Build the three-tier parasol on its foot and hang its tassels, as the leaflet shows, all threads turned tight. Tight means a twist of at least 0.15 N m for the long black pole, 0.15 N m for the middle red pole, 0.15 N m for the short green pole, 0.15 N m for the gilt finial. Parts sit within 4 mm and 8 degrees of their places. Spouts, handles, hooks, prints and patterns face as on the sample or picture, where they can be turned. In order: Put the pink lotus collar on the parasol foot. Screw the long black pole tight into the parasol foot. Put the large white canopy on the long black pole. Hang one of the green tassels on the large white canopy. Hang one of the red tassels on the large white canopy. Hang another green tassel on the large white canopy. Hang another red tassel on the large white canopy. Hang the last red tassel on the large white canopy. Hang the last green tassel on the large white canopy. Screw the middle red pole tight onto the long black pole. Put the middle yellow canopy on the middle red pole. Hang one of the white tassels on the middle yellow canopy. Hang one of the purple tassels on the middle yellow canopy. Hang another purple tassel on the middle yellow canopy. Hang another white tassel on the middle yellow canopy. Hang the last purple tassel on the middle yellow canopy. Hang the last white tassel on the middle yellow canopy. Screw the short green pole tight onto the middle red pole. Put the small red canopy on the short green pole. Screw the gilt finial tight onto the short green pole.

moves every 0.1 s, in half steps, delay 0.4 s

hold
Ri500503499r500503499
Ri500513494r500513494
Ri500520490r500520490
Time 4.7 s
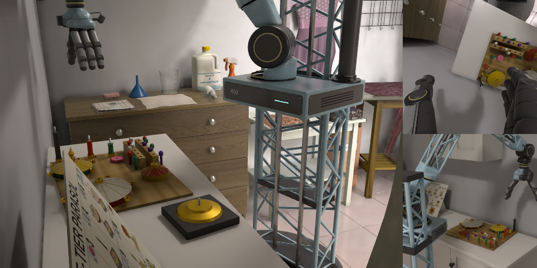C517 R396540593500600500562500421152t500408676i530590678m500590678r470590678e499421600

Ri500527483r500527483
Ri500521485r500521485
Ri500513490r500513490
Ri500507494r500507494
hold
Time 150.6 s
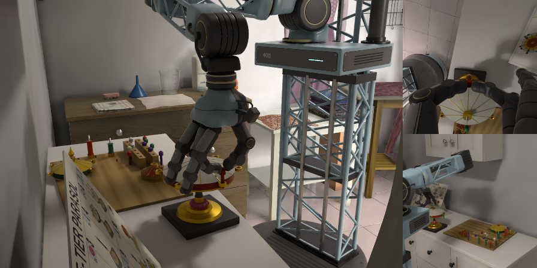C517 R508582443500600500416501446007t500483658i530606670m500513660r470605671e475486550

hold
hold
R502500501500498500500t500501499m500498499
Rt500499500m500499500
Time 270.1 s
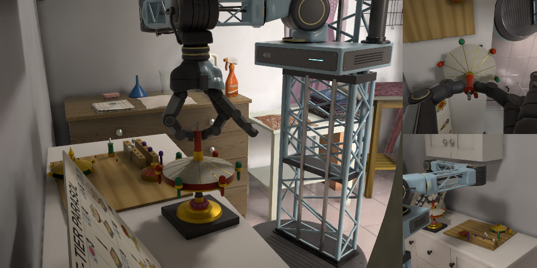C517 R496570463500600500596500528014t500479658i530625657m500516661r470622660e465503575

R499502497501586498500t500506498i500492506r500495503
R499502497501588498500i500492505r500496503
R497502496500590500500i500492505r500498501
R498500499500590500500i500492505
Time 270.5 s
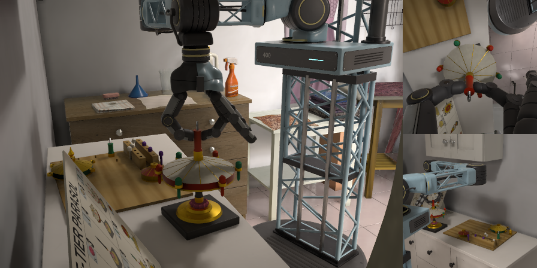C517 R496571463500600500600500507012t500480656i530619662m500515658r470615665e465502575

R498502499500588500500i500492505
R498500499501588498500i500492505r500496502
R498500499501588498500i500491504r500494503
R497500501500588500500
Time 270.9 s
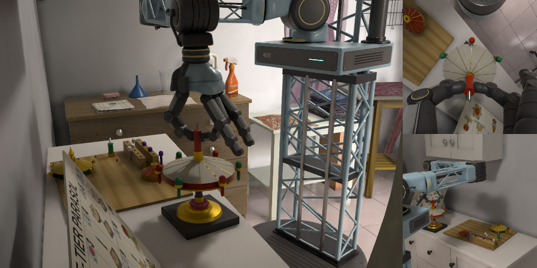C517 R496571463500600500586500449011t500481657i530609668m500515659r470608670e465497574

R497500501500588500500i500495502r500494503
R500500500500588500500r500494503
R499500502498590499500
R502500501500588500500r500496502
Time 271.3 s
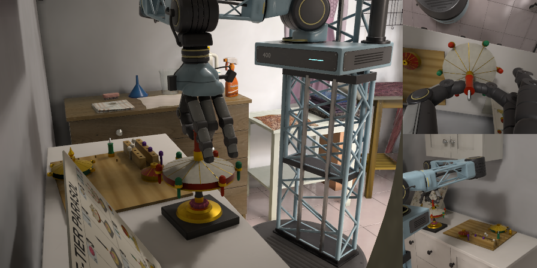C517 R495571462500600500540500408011t500481657i530599674m500515659r470605672e466492574

R502500501500588500500e490586506
R503500499500588500500
R503502499498596499500t500508497m500489495r500498501
R503502499500600500500
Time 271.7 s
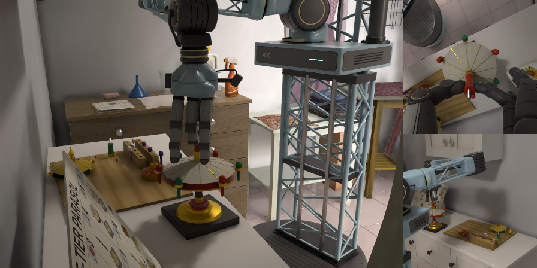C517 R494571463500600500479500402011t500481657i530594676m500514659r470598675e467486574

R504500497500592500500
R502502496500588500500
R499502497501588498500e496590498
R500500496501588498500e496624498
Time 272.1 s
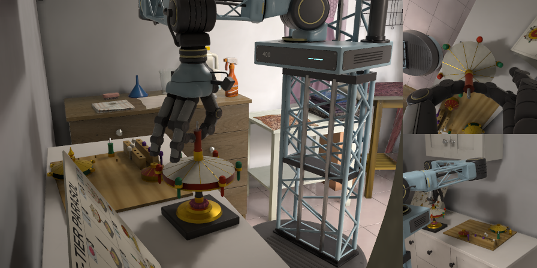C517 R494571463500600500427500432010t500481657i530594676m500514659r470596676e465494575

R498502495501596498500e498600499
R497502496502598501500
R499502497502584501500e502504492
R498502499501554498500
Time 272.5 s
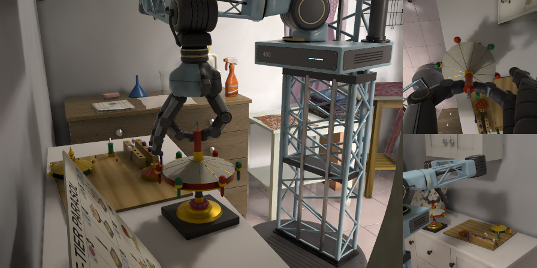C517 R495571464499600500401499486010t500481658i530594676m500514659r470595677e465494575

hold
R497500501502504501500
hold
R500500500500500500500
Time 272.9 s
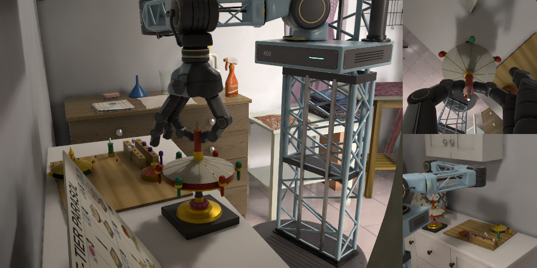C517 R495571463500600500412500548011t500480658i530594676m500514659r470595677e465506575

hold
hold
hold
hold
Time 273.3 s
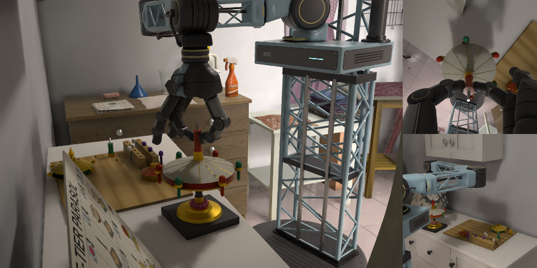C517 R495571463500600500417499556011t500480658i530594676m500514659r470595677e465506575

R497500501498502499500t500510494i500502499m500486492r500501499
R495500502t500516490i500504498m500477485r500503498
R495500502500504500500t500519487i500502499m500472481r500502499
Rt500520487
R497502501501504498500i500499501r500499501
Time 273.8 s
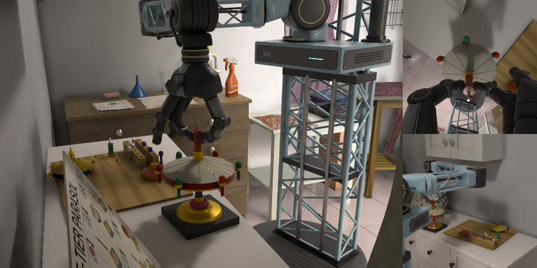C517 R495571463500600500417500556011t500480658i530594676m500514659r470595677e465506575

R497504501499504497500i500498501r500498501
R497504501498508499500
R496506503500512500500
R496506503501514498500
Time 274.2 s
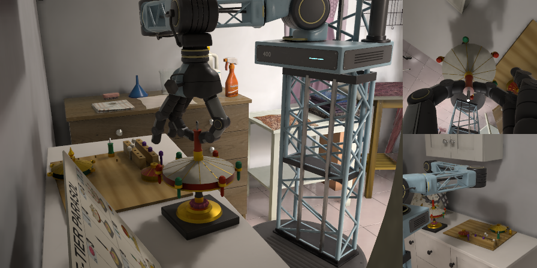C517 R495571463500600500418500557010t500480658i530597675m500514659r470597675e465506575

R497506501501512498500
hold
hold
R495502502499504497500
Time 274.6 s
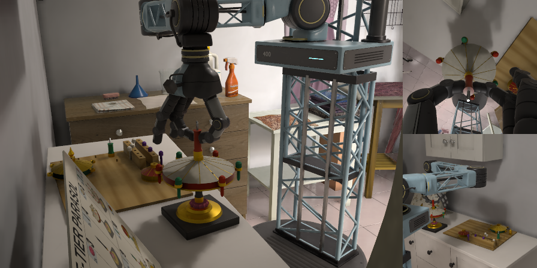C517 R495571463500600500421500561010t500480658i530595676m500514659r470595676e465506575

R495500502t500515492m500478487e499508506
R496500500499502497500t500505497m500492496e499510506
R496500500499498497500t500499500m500499500e500510504
Rm500501500
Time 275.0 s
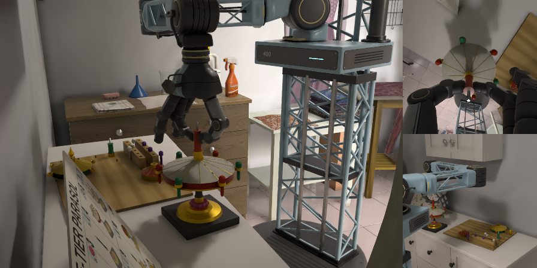C517 R495571463499600500424499564010t500481657i530595676m500514659r470595676e465505575

R496502500500498500500
R497502501500498500500t500500499m500501500
Rt500498499m500503500
R497500501500498500500t500494499i500510495m500509500r500510495
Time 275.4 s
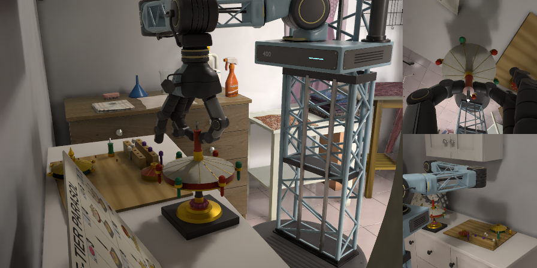C517 R495571463500600500424500564012t500479658i530595676m500514659r470595676e465506575

Rt500491500i500519489m500511500r500517491
R500500500t500491500i500520488r500522486
Rt500496500i500518488
Rt500501500i500512491r500512490
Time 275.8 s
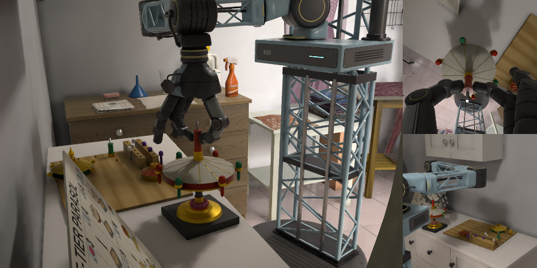C517 R495571463500600500423501563016t500477658i530595676m500516659r470595676e465506576

Ri500507494r500508494
Ri500504497
hold
Ri500501499m500500501r500501499
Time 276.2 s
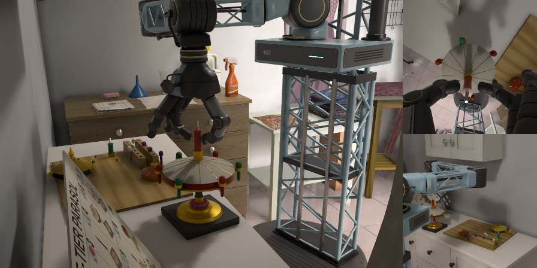C517 R494571463500600500422500563035t500468657i530617664m500526660r470616664e465506576

R500490500e499502502
R500472500e499494502
R502450501e499478497
R500428500e500462496
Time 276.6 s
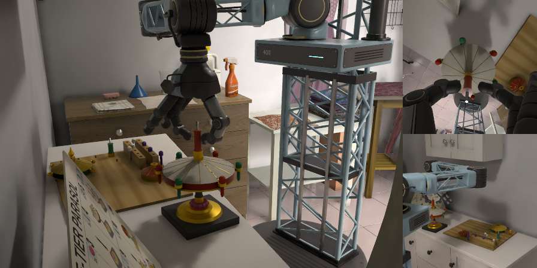C517 R494571463500600500422500563033t500470657i530625657m500527660r470624657e465506576

R496436491500496500500t500503500m500496499
R485452469501492498500t500505500
R478496449501486498500m500496500e508496456
R472534435500484500500t500503499i500498502m500494498r500498502e515520444
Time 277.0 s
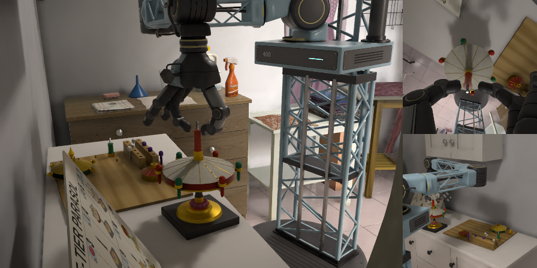C517 R495565464500600499422500563033t500470658i530624657m500527660r470625657e465504576

R469564431500484500500t500499500i500501500m500499500r500499500e516534445
R468572430499484502500t500499500m500499500
R474578440499486502500t500504498i500497503m500493497r500497503e518536451
R481580455499488502500t500501501i500499500m500501501r500502499e515542465
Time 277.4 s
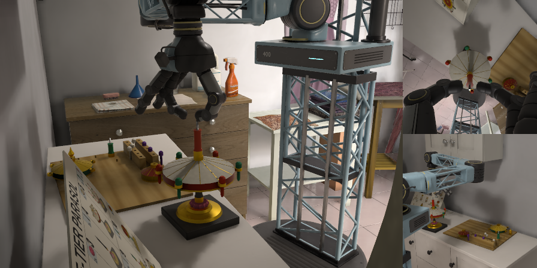C517 R492558457501600500418501557025t500474658i530624657m500523660r470625657e466499571

R488572475t500501501i500501499e509540484
R494554490496496503500i500504497e504530493
R499532497
R500514500i500502498
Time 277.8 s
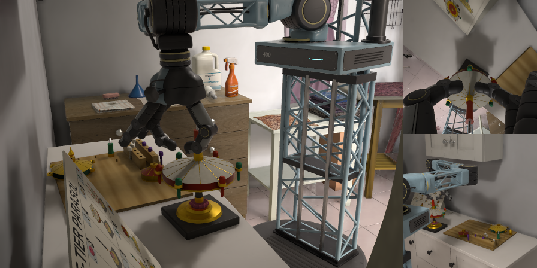C517 R486572444501600501412501548019t500476657i530623659m500518658r470623658e470505559

R499504502500500500500
hold
R500500500
hold
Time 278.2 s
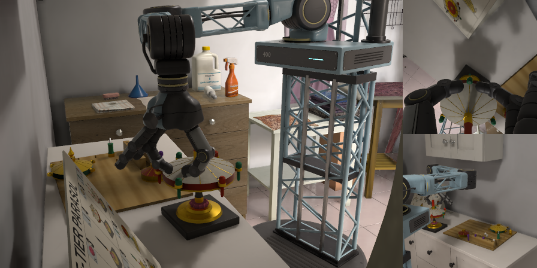C517 R485582441501600500411501546023t500475658i530624657m500522660r470625657e471512556

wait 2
R502512501
R504522502
R502530501
R499526502e501518503
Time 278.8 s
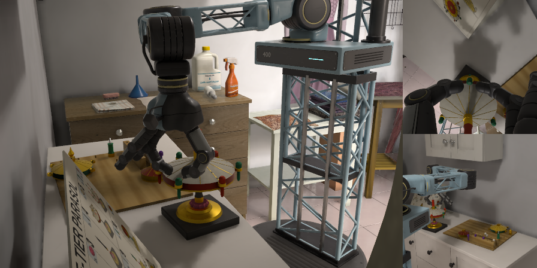C517 R484582441501600500411501546023t500476658i530625657m500522660r470625657e471512556

R496518503
R493508505
R490502506
R490500506
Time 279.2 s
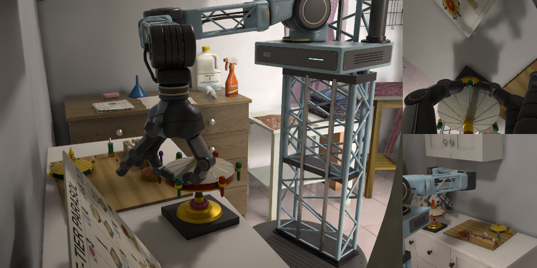C517 R485587441501600500411501546023t500476658i530625657m500522660r470625657e471513556

R491500504
R491498504
hold
Rt500501499
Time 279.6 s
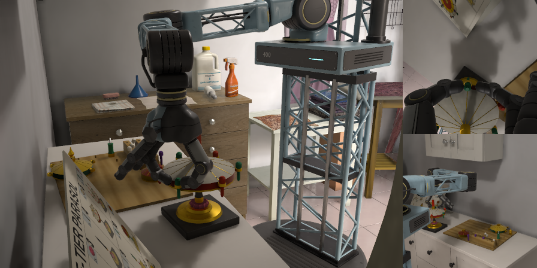C517 R483589442501600500411501546023t500476658i530625657m500522660r470625657e471515557

Rt500502499
hold
hold
R496500503t500503499
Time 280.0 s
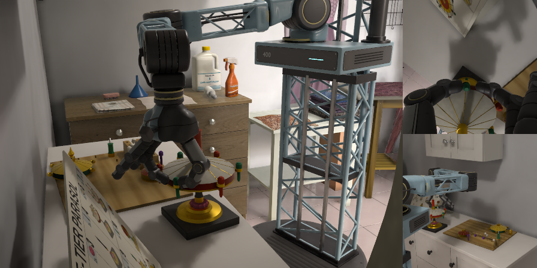C517 R482588443501600500411501546024t500474659i530625657m500522660r470625657e471515558

R495500504t500503498
hold
Rt500503498
hold
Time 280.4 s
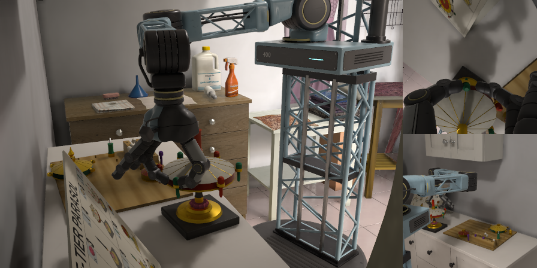C517 R482589443501600500411501546024t500474659i530625657m500522660r470625657e471515558

hold
hold
Rt500503499
hold
hold
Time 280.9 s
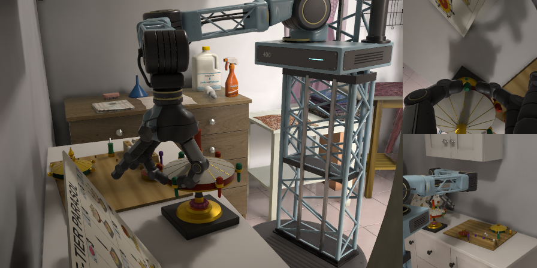C517 R482589443501600500411501546023t500475658i530625657m500522660r470625657e471515559

R499480502t500501499m500503500e499496502
R495462504500498500500t500497499m500505500e497488505
R481450519500482500500t500496499
R465458540500466500500t500496500m500503500
R445474559497454501500t500497501e477484567
R433490573493448501500e475504589
R428500577493444501500e477510592
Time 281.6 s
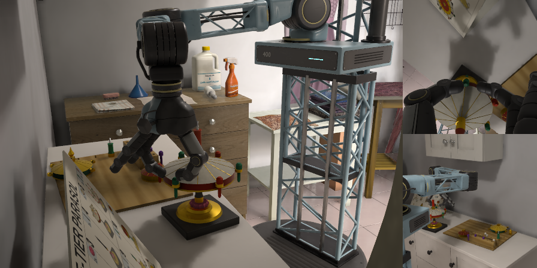C517 R481584444501600500410501545027t500475657i530625657m500525660r470625657e471514559

R428504577496442500500e482504588
R429510575502442501500e488502568
R429516575506442501500e491494559
R429518575511442504500e494492545
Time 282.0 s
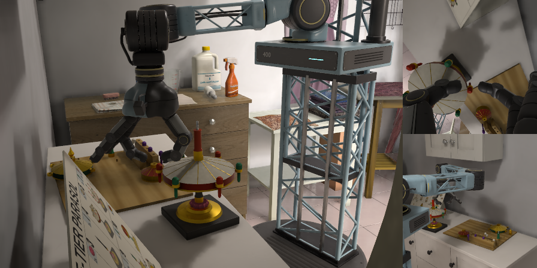C517 R469579456500600497401501513032t500471658i530625657m500527660r470625657e466510571

R429522575513440505500e495490538
R430522574512440507500e496490541
R429524575511442508500e496490548
R429524575508442507500e497494551
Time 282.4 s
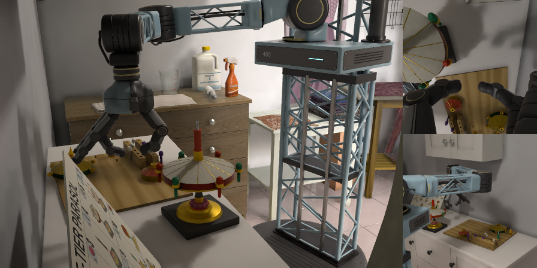C517 R455582471501600498404501471033t500471658i530625657m500527660r470625657e463511587

R428524577504440505500e498500558
R430526578502440501500e500508566
R430524578498442499500e502508572
R429524575495442493500e503510565
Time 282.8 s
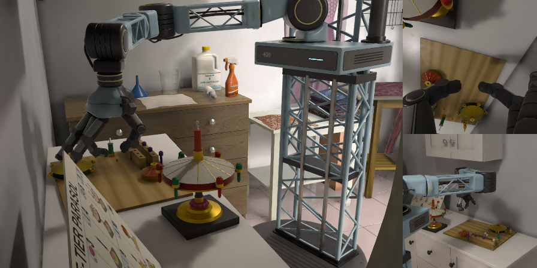C517 R441586487495600506424500435033t500471658i530625657m500527660r470625657e462509596

R429524575495444488500e504516555
R428522574497444489500e506518547
R429524575498442495500e505516537
R429526575501440498500e505512532
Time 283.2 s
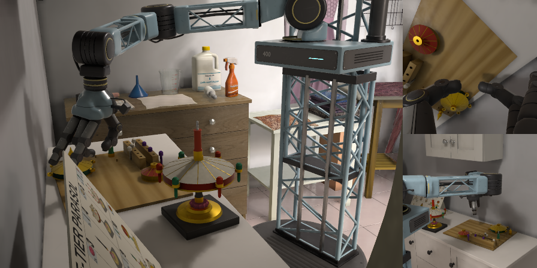C517 R426591503494600503457501410033t500471658i530625657m500527660r470625657e462510609

R429524575502442501500e507510533
R434522571500448504500e504508530
R440522565499456506500e507508533
R459524546499466506500
